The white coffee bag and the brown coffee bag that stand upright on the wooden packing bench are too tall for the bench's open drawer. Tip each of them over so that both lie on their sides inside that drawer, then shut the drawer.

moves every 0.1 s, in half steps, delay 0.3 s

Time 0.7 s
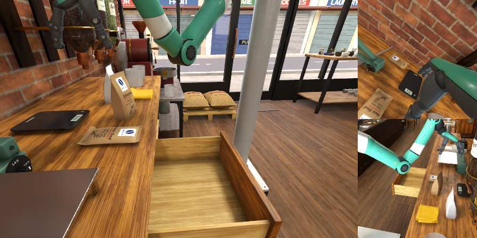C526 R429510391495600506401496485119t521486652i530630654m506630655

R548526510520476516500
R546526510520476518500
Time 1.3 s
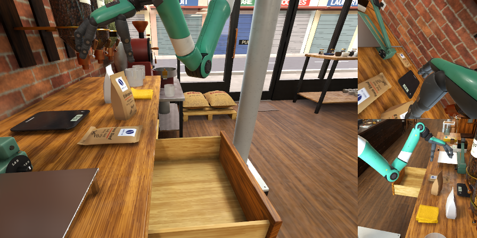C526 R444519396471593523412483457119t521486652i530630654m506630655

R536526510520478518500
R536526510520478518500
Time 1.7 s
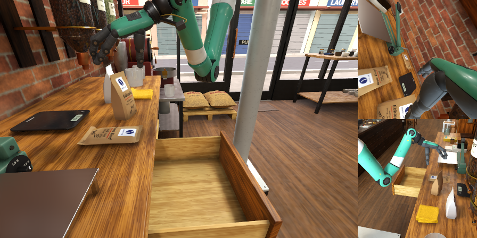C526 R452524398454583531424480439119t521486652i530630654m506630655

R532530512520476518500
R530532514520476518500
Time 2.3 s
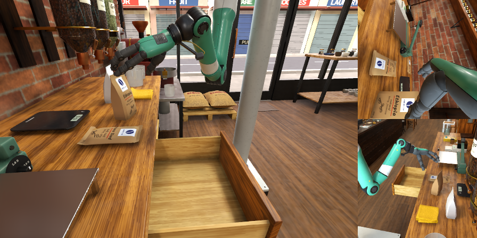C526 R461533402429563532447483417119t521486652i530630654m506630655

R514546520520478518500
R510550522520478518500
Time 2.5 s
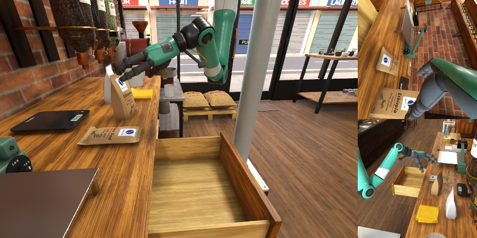C526 R464538405421553530458488410119t521486652i530630654m506630655

R504552524520480518500
R496552524518482516500
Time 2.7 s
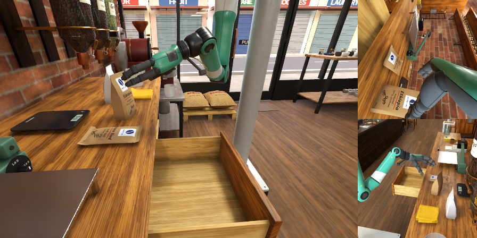C526 R465542406417548528464491407119t521486652i530630654m506630655

R486546522512488510500
R474538520504494504500
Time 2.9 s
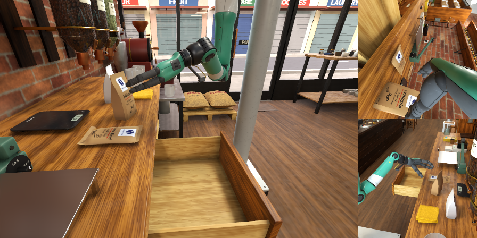C526 R465547409411539524472496404119t521486652i530630654m506630655

R476526512
R490510506
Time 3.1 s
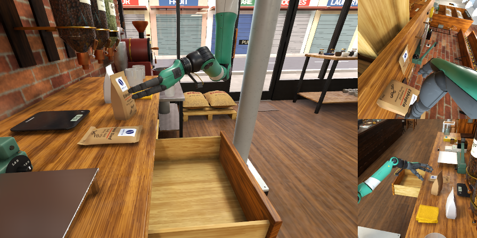C526 R464552411409534522477500403119t521486652i530630654m506630655

hold
hold
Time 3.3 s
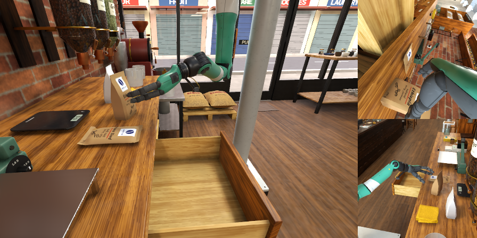C526 R461555413408534521478500402119t521486652i530630654m506630655

R496500500
R476508504
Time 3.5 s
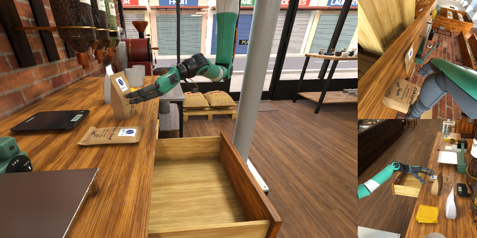C526 R461555413408534521478500402119t521486652i530630654m506630655

R454518508
R444522511
R446520513t500502501i500498501m500497500
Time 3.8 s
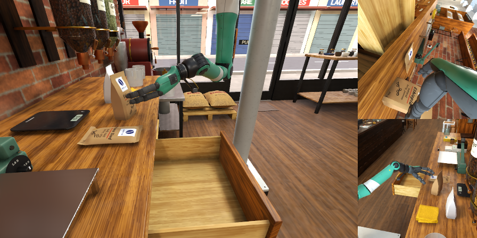C526 R459556413408534521478500402119t521486652i530630654m506630655

R452516510t500505501i500495501m500495500
R458514510t500507501i500493501m500493500
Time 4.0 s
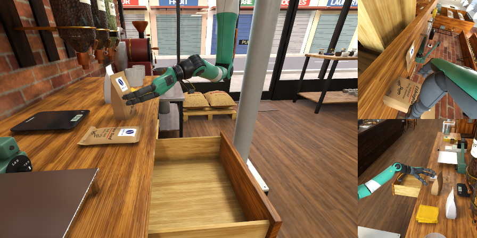C526 R454558414408534521478500403119t521486652i530630654m506630654

R466514508t500510501i500490500m500489500
R474510506t500513500i500489500m500488500
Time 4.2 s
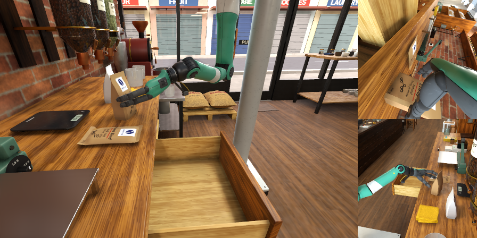C526 R448560415408534521478500403119t521488652i530628654m506629654

R486506502t500512500i500489500m500488500
Rt500498500i500499500m500494500
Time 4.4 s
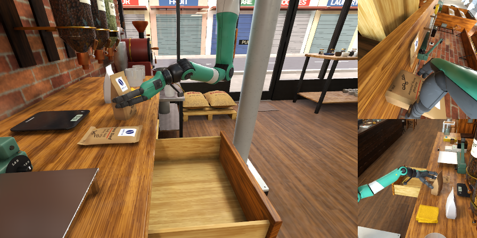C526 R444562416408534521478500403110t522493653i530623655m506624654

Rt500512502i500493501m500497500
Rt501528501i500484501m500494500
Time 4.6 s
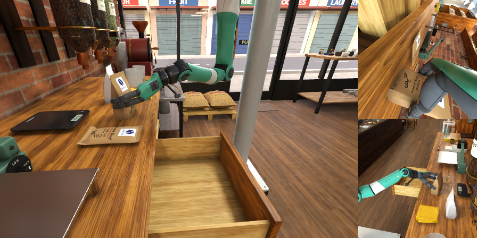C526 R441563417408534521478500403097t522499653i530616655m506616654

Rt502541498i500477500m500490499
Rt502538498m500489499
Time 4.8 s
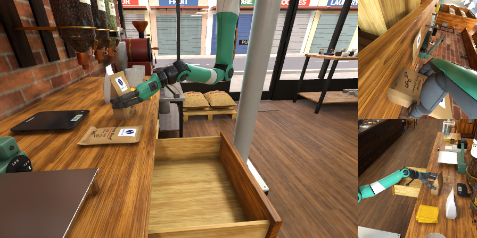C526 R441563417408534521478500402097t521498653i530615655m506614654

Rt502536497i499475499m500486499
Rt502535496i499474499m500485499
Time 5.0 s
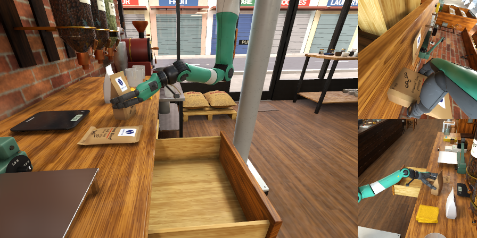C526 R441563417408534521478500402091t521502654i530613655m506614654

Ri500474498m500486499
Rt502533496i500475498m501487499
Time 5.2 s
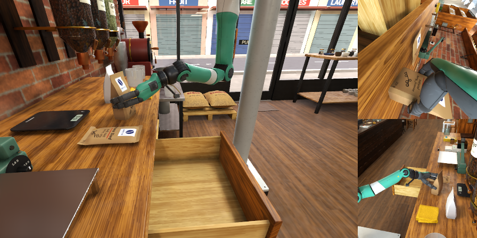C526 R441563417408534521478500402084t521508654i530611655m506612654

hold
R500496500t502526497i499483499m500492499
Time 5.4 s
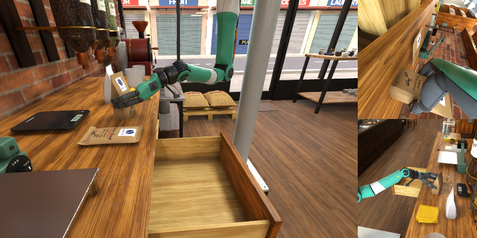C526 R441563417408534521478500402077t521511654i529608655m505609654

R504480498t501519498i500488499m500495499
R510460494t501514498i500490499m500497499
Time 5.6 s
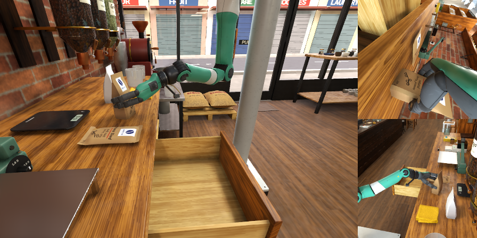C526 R441563417408534521478500402072t521513654i530605655m506606654

R522446484500498492500t500511499i500491500
R538440474500498482500t500510499i499492500m500498500
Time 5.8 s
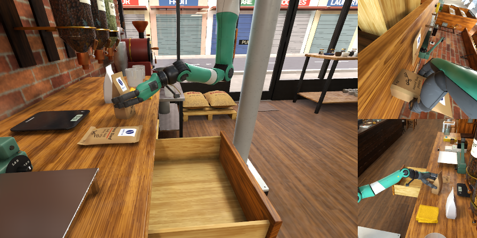C526 R441561417408534521478500402069t522515654i530604655m506605654

R554446465500496472500t500509500i499493500
R562454459498494466500t499508500i499493500m500498500
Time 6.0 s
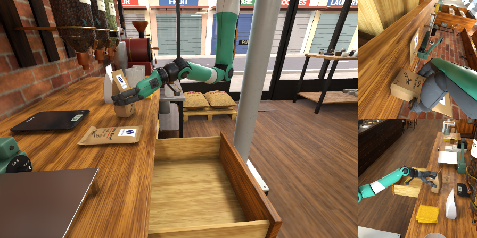C526 R443557416409535521478500402070t522514654i530604655m506605654

R562466459498496462500t499515499i500487499m500492500
R562474459500496462500t499515499
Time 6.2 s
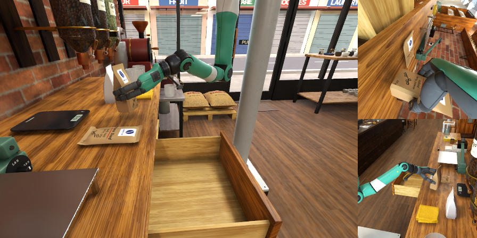C526 R448551413412542519479502402072t522513654i530605655m506606654

R558482461500494462500i500488499
R556488465498494460500m500494499
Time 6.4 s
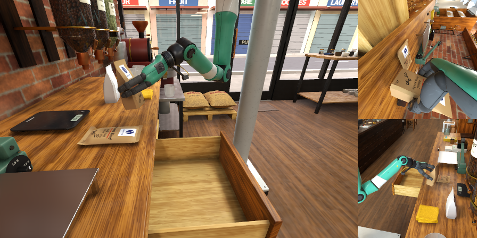C526 R455548408417554517482503402073t522512654i530605655m506606654

R554494467498496460500
R554498467498496460500i499490499
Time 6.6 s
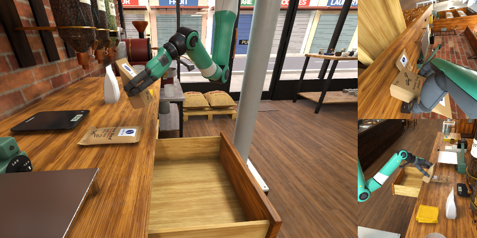C526 R462546404425565516485506401072t522512654i530604655m506604655

R552504468498496460500
R550508470498496460500
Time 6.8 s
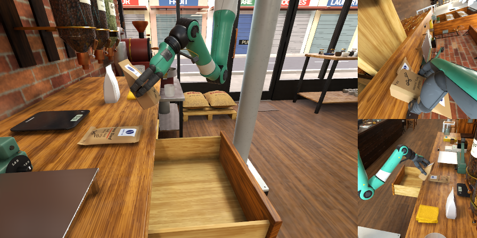C526 R469545400435575513488507401072t522512654i530604655m506604655

R552510470498496460500
R552514470498496460500
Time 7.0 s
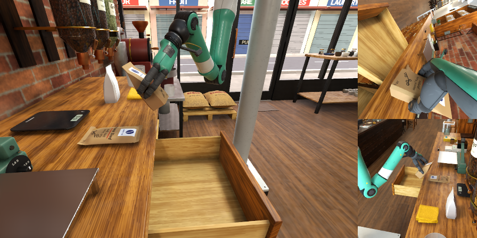C526 R475546396447584512491508401072t522512654i530603655m506604655

R550520470498496460500
R550522470496496460500
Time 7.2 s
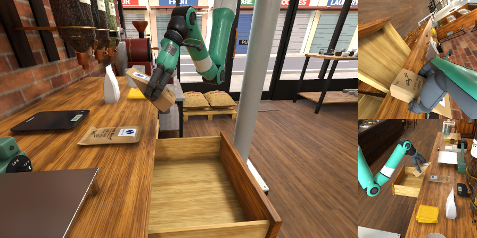C526 R481547393459591510494508401072t522512654i530603655m506604655

R552526470496494460500
R552532470496494462500
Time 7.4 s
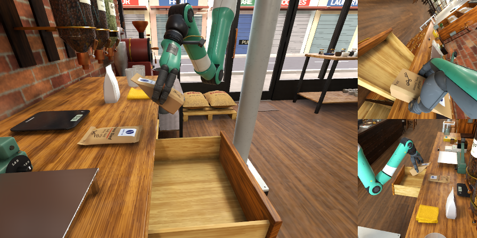C526 R487550390472596509497509400072t522512654i530603655m506604655

R552540468496496462500
R552548466496496460500
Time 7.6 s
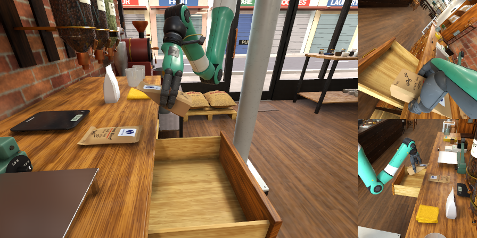C526 R494552386486599508500508400072t521512654i530603655m506604655

R550560462494496460500
R544572460494496462500
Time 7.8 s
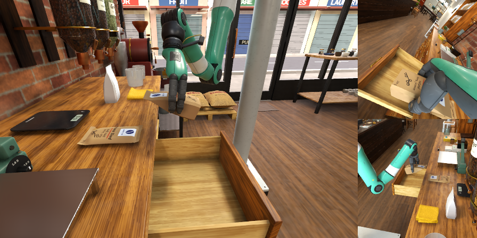C526 R500556383500600506503506400072t521512654i530603654m506604655

R534580464496498470500
R520578470496498480500
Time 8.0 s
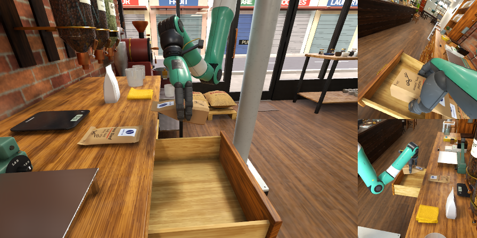C526 R506562379515599505506504400072t521512654i529603654m506604655

R510570480498500490500
R504558490
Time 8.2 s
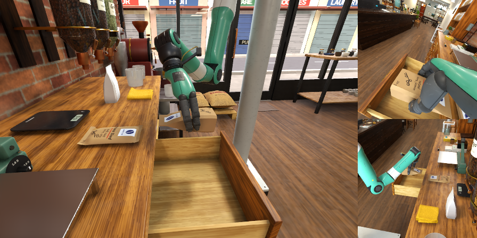C526 R511570375528596504508502400072t521512654i529603654m506604655

R500534496
R498512500498500500500
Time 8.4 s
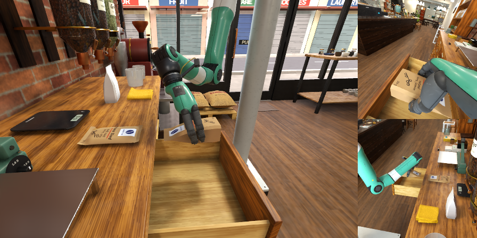C526 R514579372533594503509501400072t521512654i529603654m506604655

Rt502515499
R500498500
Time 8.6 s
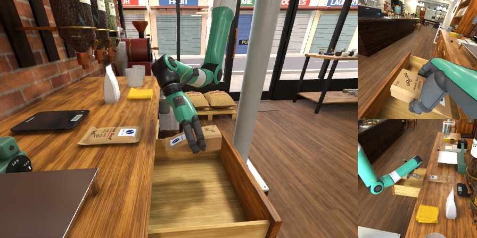C526 R514585371534594504508501400072t521512654i529603654m506604655

hold
hold
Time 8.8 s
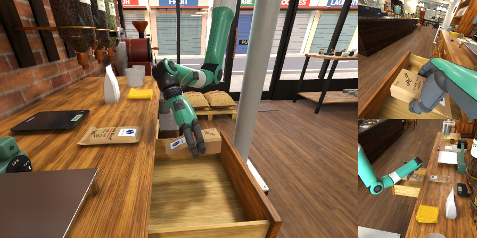C526 R514585371534594503508500400072t521512654i529603654m506604655

R500524500
R500550500
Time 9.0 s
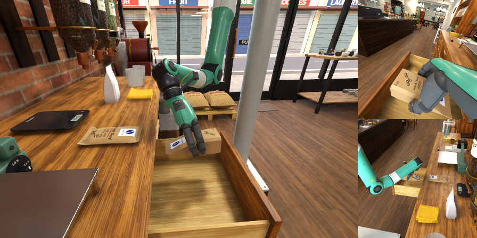C526 R514585371534594503508500400072t522512654i529603654m506604654

R500566502
R500570500
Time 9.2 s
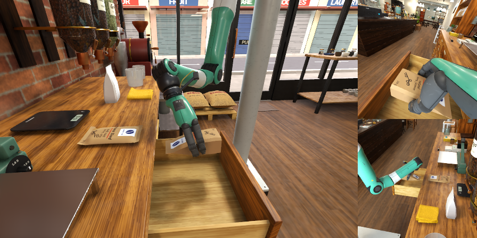C526 R514586371534594503508500400072t522512654i529603654m506604654

R500566500
R500554500
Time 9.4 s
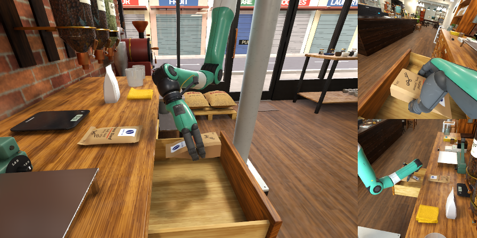C526 R514595371534594503508500400072t522511654i529603654m506604654

R498544500
R498538500
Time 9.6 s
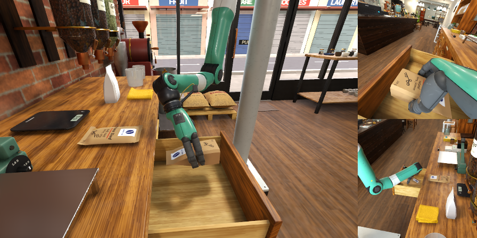C526 R514601371534594503508500400072t522511654i529603654m506604654

R500530500
R500524500
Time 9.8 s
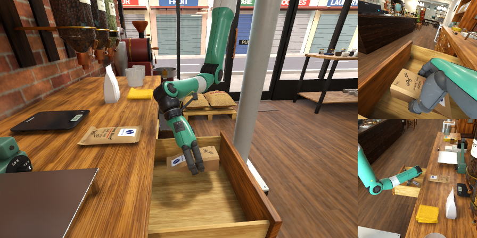C526 R514607371534594503508500400072t522511654i529603654m506604654

R500518500
R500516500t500511500i500493500m500496500
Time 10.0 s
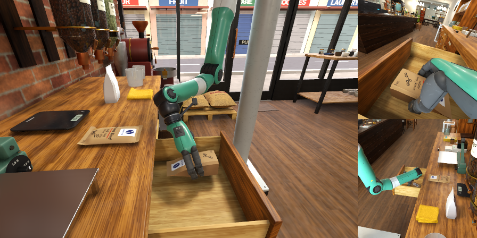C526 R514611371534594503508500400072t522511654i529603654m506604654

R500508500t500504500i500498500m500499500
R500502500t500499500i500501500m500501500
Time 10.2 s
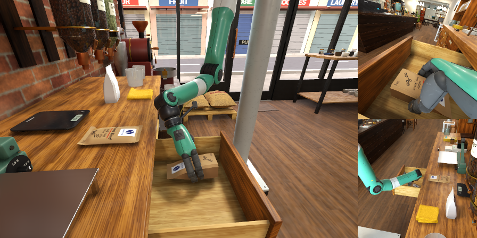C526 R514613371534594503508500400072t522511654i529603654m506604654

Rt500499500i500501500m500501500
Rt500499500i500501500m500502500
